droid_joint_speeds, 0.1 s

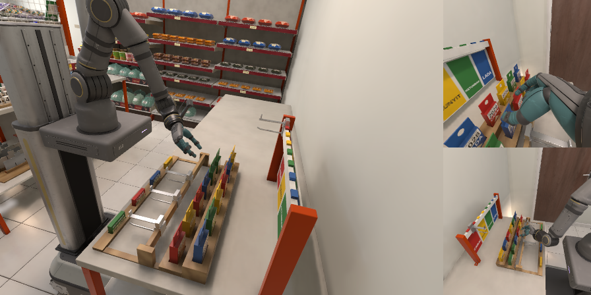R joints 17 20 29 142 65 -60 41, 466 -50 956, 81 0 -58, 0 -100 0, 28, tips 13 12 104, 12 67 105, 5 37 62. Torso joints 575. Base. Camera 650 -632 1313, -15 86 -48, 97 23 11

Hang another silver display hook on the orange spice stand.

[-0.11, 0.52, -0.16, -0.03, -0.29, -0.34, 0.35, 0.65, 0.000, 0.000, 0.000, 0.000, 0.000, 0.000, 0.000, 0.000, 0.000, 0.001, 0.000, 0.000, 0.00]
